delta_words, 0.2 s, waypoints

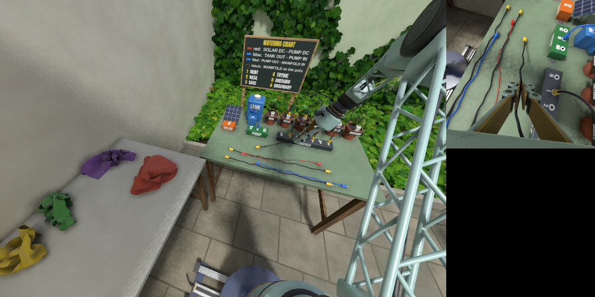R 490 671 710, -44 90 5, 14 1 99, 5. Base. Camera 782, 0 73 69, 100 0 0

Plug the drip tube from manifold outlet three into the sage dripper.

R right 14 down 31 near 4 cw 1 tipright 2 close 5 B500500500
